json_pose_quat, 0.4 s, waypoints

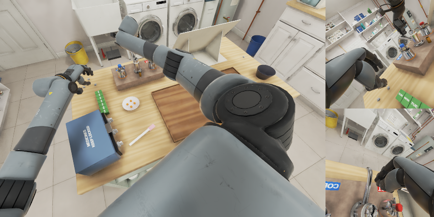R 785 -400 144, 1 1 -100, 73 -68 0, 0, tips 16 46 121, 24 53 125, 6 49 124, -13 41 59. L 745 -80 147, 33 -33 -89, -62 63 -47, 32, tips 17 -23 124, 26 -71 125, 6 -71 124, -15 -71 121. Base. Head -40 57. Camera 105 -45 634, 42 -36 -83, -65 -76 0
{"right": {"position": [0.785, -0.400, 0.144], "rotation": [0.003, -0.916, -0.401, -0.007], "gripper": 0.000, "thumb": [0.016, 0.046, 0.121], "index": [0.024, 0.053, 0.125], "middle": [0.006, 0.049, 0.124], "ring": [-0.013, 0.041, 0.059]}, "left": {"position": [0.745, -0.080, 0.147], "rotation": [0.092, -0.367, 0.899, -0.221], "gripper": 0.032, "thumb": [0.017, -0.023, 0.124], "index": [0.026, -0.071, 0.125], "middle": [0.006, -0.071, 0.124], "ring": [-0.015, -0.071, 0.121]}, "base": [0.000, 0.000, 0.000], "head": [-0.703, 0.987]}

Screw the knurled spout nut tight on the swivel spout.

{"right": {"position": [0.736, -0.368, 0.170], "rotation": [0.005, -0.872, -0.489, -0.008], "gripper": 0.016, "thumb": [0.017, 0.025, 0.123], "index": [0.026, 0.070, 0.125], "middle": [0.006, 0.069, 0.125], "ring": [-0.013, 0.040, 0.065]}, "left": {"position": [0.744, -0.082, 0.148], "thumb": [0.017, -0.022, 0.124], "middle": [0.006, -0.070, 0.125]}, "base": [0.000, 0.000, -0.004]}
